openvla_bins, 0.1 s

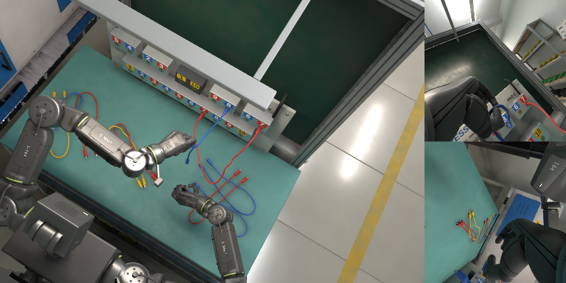R -101 155 1591, -20 -68 71, -98 20 -8, 14, tips 14 21 91, 14 58 91, 5 37 62, -9 34 56, -18 33 50. L -64 9 1416, 54 -6 84, -66 59 47, 0, tips 15 -30 90, 16 -44 92, 5 -38 52, -8 -36 47, -18 -35 43. Base. Camera 1710, 13 -37 -92

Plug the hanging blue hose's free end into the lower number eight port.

129 125 130 128 128 128 46 128 128 128 128 128 128 128 128 128 128 128 128 128 128 128 128 128 128 128 128 128 0 128 128 128 128 128 128 128 128 128 128 128 128 128 128 128 128 128 128
